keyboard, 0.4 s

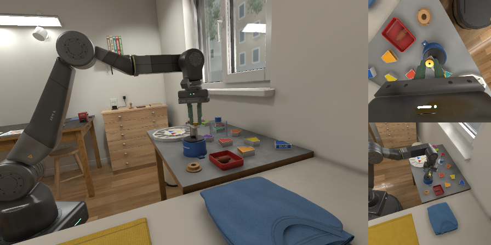R 33 141 666, 0 100 0, -97 0 26, 20. Camera 280, -2 21 98, 100 8 0

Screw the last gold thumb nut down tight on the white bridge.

> w1 e13 z11
